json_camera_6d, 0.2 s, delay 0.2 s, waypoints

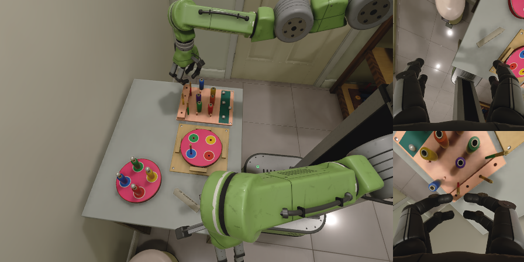R -37 -209 829, 1 51 86, -72 60 -35, 17, tips 18 -17 130, 18 17 130, -18 16 130, -18 -16 131. L 52 222 486, 1 51 86, -26 -83 50, 126, tips 18 74 147, 18 -74 147, -18 -74 147, -18 74 147. Base. Camera 696, -1 -51 -86
{"right": {"position": [-0.037, -0.209, 0.829], "rotation": [0.691, 0.618, -0.375, -0.723, 0.595, -0.351], "gripper": 0.017, "thumb": [0.018, -0.017, 0.130], "index": [0.018, 0.017, 0.130], "middle": [-0.018, 0.016, 0.130], "ring": [-0.018, -0.016, 0.131]}, "left": {"position": [0.052, 0.222, 0.486], "rotation": [-0.964, 0.233, -0.126, -0.265, -0.826, 0.498], "gripper": 0.126, "thumb": [0.018, 0.074, 0.147], "index": [0.018, -0.074, 0.147], "middle": [-0.018, -0.074, 0.147], "ring": [-0.018, 0.074, 0.147]}, "base": [0.000, 0.000, 0.000]}

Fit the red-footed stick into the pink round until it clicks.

{"right": {"position": [-0.036, -0.194, 0.854], "rotation": [0.691, 0.618, -0.374, -0.722, 0.596, -0.351], "gripper": 0.018, "thumb": [0.018, -0.016, 0.130], "index": [0.018, 0.017, 0.130], "middle": [-0.018, 0.016, 0.130], "ring": [-0.018, -0.016, 0.130]}, "left": {"position": [0.052, 0.223, 0.486], "rotation": [-0.967, 0.223, -0.123, -0.255, -0.831, 0.495], "gripper": 0.126, "thumb": [0.018, 0.074, 0.147], "index": [0.018, -0.074, 0.147], "middle": [-0.018, -0.074, 0.147], "ring": [-0.018, 0.074, 0.147]}, "base": [0.000, 0.000, 0.000]}
